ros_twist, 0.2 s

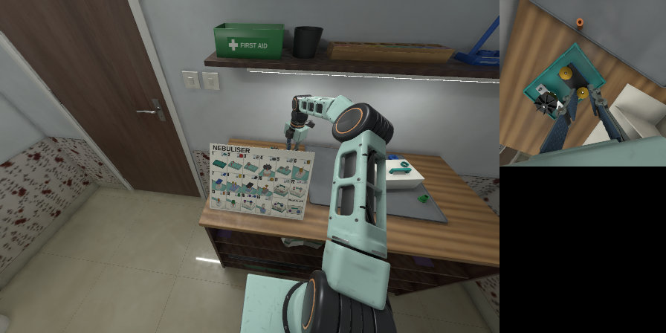R 680 21 98, -1 0 -100, -73 -69 0, 25. Base. Camera -1 146 690, 69 9 -72, 13 -99 0

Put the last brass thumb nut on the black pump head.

twist: {linear: {x: 0.000, y: 0.000, z: 0.000}, angular: {x: -0.01, y: -0.01, z: -2.04}}
gripper: {position: 0.000}
cmd_vel: {linear: {x: 0.000, y: 0.000}, angular: {z: 0.00}}
